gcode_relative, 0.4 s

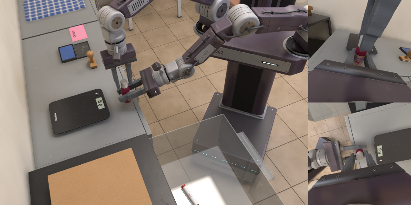R 500 -374 923, 5 4 -100, 72 -70 1, 36. L 512 -389 861, 58 -75 -30, -79 -61 0, 31. Camera 1149 110 1706, -58 -32 -75, -42 90 -6

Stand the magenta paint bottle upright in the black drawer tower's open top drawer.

T1 G91 G1 X0.1 Y-0.4 Z0.1 A5.6 B-5.2 C-13.5 S36.4
T2 G91 G1 X0.0 Y0.0 Z0.0 A0.0 B0.0 C0.0 S21.4
